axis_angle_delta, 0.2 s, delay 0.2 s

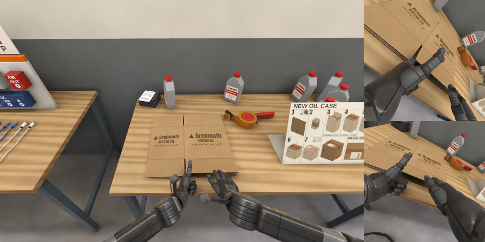R 339 -130 819, 3 20 -98, 99 -16 0, 30, tips 56 104 74, 27 143 97, 5 154 101, -17 144 98, -39 120 88. L 412 -89 798, 30 -91 -28, -76 -41 50, 14, tips 104 -64 62, 32 -146 94, 5 -40 64, -10 -37 59, -24 -39 55. Base. Head 0 43. Camera 71 -2 1482, 73 0 -69, 0 -100 0

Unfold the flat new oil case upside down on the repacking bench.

right position: -2.1 -1.9 -5.0; rotation: -0.57 -0.54 0.62 18.3; gripper: 3.0; index: 0.0 0.0 -0.1; middle: 0.0 0.0 0.0; ring: 0.0 0.0 0.0; little: -0.1 0.2 -0.3
left position: -0.2 0.3 -0.8; rotation: -0.32 0.91 0.25 2.3; gripper: 1.6; thumb: 0.0 0.0 0.0; index: -1.3 -0.4 -0.7; middle: 0.0 0.0 0.0; ring: 0.0 0.1 0.1; little: 0.6 0.2 0.0
base: 0.0 0.0 0.0
head: -0.2 0.0
